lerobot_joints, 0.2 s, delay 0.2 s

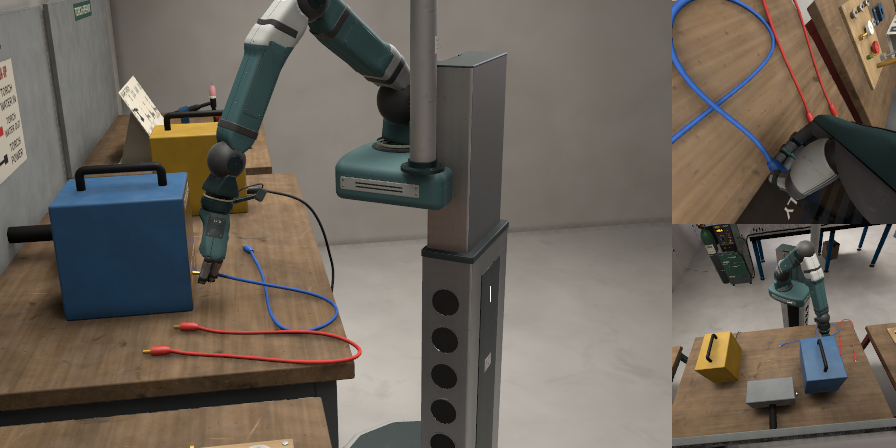R joints -63 41 112 9 -64, 303 429 915, 48 -24 -84, -40 79 -46, 11, tips 15 35 123, 20 60 125, 4 61 125. Torso joints 728. Base. Camera -631 1585 1507, 46 -83 -32, -88 -47 -3
{"j1.pos": -63.1, "j2.pos": 40.7, "j3.pos": 112.0, "j4.pos": 8.8, "j5.pos": -63.9, "grip.pos": 11, "thumb_x.pos": 14.8, "thumb_y.pos": 34.7, "thumb_z.pos": 123.2, "index_x.pos": 20.2, "index_y.pos": 59.9, "index_z.pos": 125.0, "middle_x.pos": 4.0, "middle_y.pos": 61.1, "middle_z.pos": 124.5, "t1.pos": 728.4, "forward.pos": 0.0, "left.pos": 0.0, "turn_left.pos": 0.0}

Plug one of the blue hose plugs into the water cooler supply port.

{"j1.pos": -63.5, "j2.pos": 41.5, "j3.pos": 111.9, "j4.pos": 8.1, "j5.pos": -63.5, "grip.pos": 0, "thumb_x.pos": 17.2, "thumb_y.pos": 60.3, "thumb_z.pos": 111.7, "index_x.pos": 19.8, "index_y.pos": 42.7, "index_z.pos": 118.0, "middle_x.pos": 4.5, "middle_y.pos": 50.8, "middle_z.pos": 120.0, "t1.pos": 728.4, "forward.pos": -0.1, "left.pos": 0.0, "turn_left.pos": 0.0}
